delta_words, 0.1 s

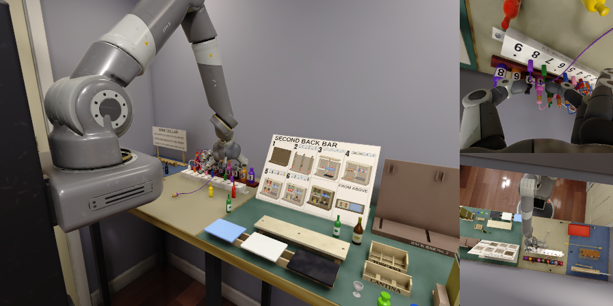R -2 323 980, 7 83 56, -99 -2 14, 32, tips 0 -29 158, 30 121 161, 0 27 160, -30 124 157. Base. Camera 1275, 0 25 97, 100 -1 0

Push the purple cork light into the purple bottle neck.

R left 7 up 4 near 4 tipnear 3 cw 1 open 1t500499500i500504496m500500500r500501499 B500500500
